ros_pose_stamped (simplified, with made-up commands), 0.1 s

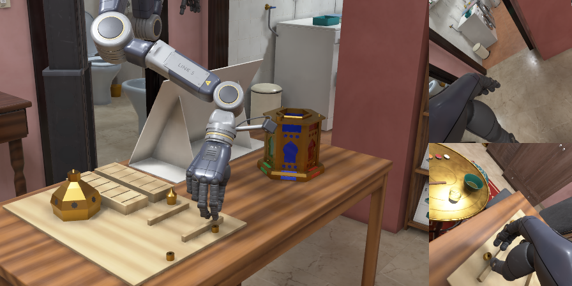R 314 -621 58, 0 -1 -100, -40 -92 1, 20, tips 15 29 124, 24 64 125, 6 64 125, -10 41 66, -21 39 60. L 243 548 355, 0 0 -100, -50 -86 0, 96, tips 15 12 123, 21 -106 124, 4 -106 125, -13 -107 122, -28 -104 102. Base. Camera 283 -1621 553, 3 94 -33, 100 -3 1
right_pose: {position: {x: 0.3138, y: -0.6209, z: 0.0581}, orientation: {x: 0.979, y: -0.203, z: -0.001, w: 0.004}}
right_gripper: {position: 0.0197}
right_thumb: {thumb_x: 0.0153, thumb_y: 0.0294, thumb_z: 0.1240}
right_index: {index_x: 0.0237, index_y: 0.0640, index_z: 0.1253}
right_middle: {middle_x: 0.0060, middle_y: 0.0642, middle_z: 0.1253}
right_ring: {ring_x: -0.0096, ring_y: 0.0405, ring_z: 0.0660}
right_little: {little_x: -0.0210, little_y: 0.0393, little_z: 0.0596}
left_pose: {position: {x: 0.2434, y: 0.5476, z: 0.3552}, orientation: {x: 0.965, y: -0.261, z: -0.001, w: 0.000}}
left_gripper: {position: 0.0960}
left_thumb: {thumb_x: 0.0151, thumb_y: 0.0120, thumb_z: 0.1231}
left_index: {index_x: 0.0211, index_y: -0.1057, index_z: 0.1242}
left_middle: {middle_x: 0.0040, middle_y: -0.1062, middle_z: 0.1253}
left_ring: {ring_x: -0.0125, ring_y: -0.1069, ring_z: 0.1215}
left_little: {little_x: -0.0281, little_y: -0.1044, little_z: 0.1022}
base: {forward: 0.0000, left: 0.0000, turn_left: 0.000}

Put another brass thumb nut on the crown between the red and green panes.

right_pose: {position: {x: 0.3155, y: -0.6204, z: 0.0576}, orientation: {x: 0.979, y: -0.203, z: -0.001, w: 0.004}}
right_gripper: {position: 0.0196}
right_thumb: {thumb_x: 0.0154, thumb_y: 0.0293, thumb_z: 0.1239}
right_index: {index_x: 0.0237, index_y: 0.0638, index_z: 0.1253}
right_middle: {middle_x: 0.0068, middle_y: 0.0645, middle_z: 0.1258}
right_ring: {ring_x: -0.0096, ring_y: 0.0405, ring_z: 0.0662}
right_little: {little_x: -0.0216, little_y: 0.0394, little_z: 0.0590}
left_pose: {position: {x: 0.2435, y: 0.5478, z: 0.3551}, orientation: {x: 0.965, y: -0.261, z: -0.001, w: 0.001}}
